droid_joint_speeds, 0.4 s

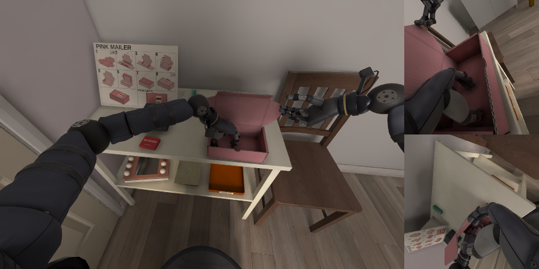R joints 49 58 -34 95 102 -66 118, 594 -233 957, 28 96 -3, 31 -12 -94, 46, tips 15 16 124, 24 77 125, 6 78 125, -10 40 66, -21 39 59. L joints 72 22 -80 85 82 -56 -15, 544 -41 777, 0 0 -100, -27 96 0, 50, tips 15 -14 124, 24 -79 125, 6 -80 125, -10 -41 66, -21 -39 59. Torso joints 562. Base. Head 6 47. Camera 126 9 1273, 68 7 -73, 10 -99 0

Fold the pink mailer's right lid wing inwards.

[-0.26, 0.01, 0.10, -0.06, -0.09, 0.45, -1.34, 0.63, -0.002, -0.006, 0.001, -0.001, 0.000, 0.002, 0.000, 0.002, 0.001, 0.000, 0.000, 0.001, 0.000, 0.000, 0.003, 0.00, 0.00, 0.00, 0.00, 0.00, 0.00, 0.00, 0.45, 0.000, 0.000, 0.000, 0.000, 0.000, 0.000, 0.000, 0.000, 0.000, 0.000, 0.000, 0.000, 0.000, 0.000, 0.000, 0.000, 0.000, 0.000, 0.000, 0.00, 0.00]
